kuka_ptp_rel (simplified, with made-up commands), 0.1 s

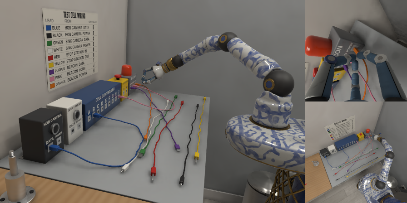R joints 50 61 22 64 51 24 91, 733 -364 75, 82 3 -57, -57 -2 -82, 8, tips 0 -9 141, 13 4 143, -13 4 143. Torso joints 525. Base. Camera 312 1050 433, 23 -92 -32, -96 -26 7

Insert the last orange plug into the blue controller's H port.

PTP_REL {A1 0.03, A2 -0.03, A3 0.04, A4 0.06, A5 0.01, A6 -0.02, A7 -0.04}
GRIP(23.5)
SET_thumb({thumb_x 0.0, thumb_y -1.6, thumb_z 0.8})
SET_middle({middle_x -0.6, middle_y 1.0, middle_z 0.7})
